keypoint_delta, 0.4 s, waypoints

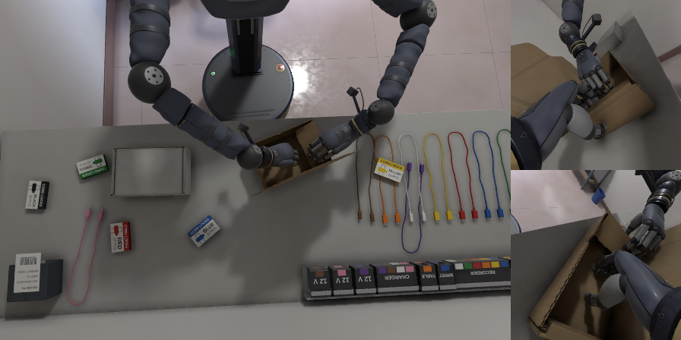R 95 960 176, 7 99 -12, 92 -1 39, 46, tips 15 16 124, 21 77 125, 4 78 125, -12 78 122, -28 81 110. L 222 920 201, -26 93 -26, 86 35 37, 45, tips 15 -17 124, 21 -77 125, 4 -78 125, -13 -75 122, -28 -77 109. Base. Camera 1778, 1 99 14, 100 -1 0

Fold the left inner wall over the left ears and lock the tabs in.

R500511499493500498501501502t501499500i500503501m500500500r500500500l500500500 L466507496557489491590528505t501493500i500505500m500505500r500504500l500505500 B500500500
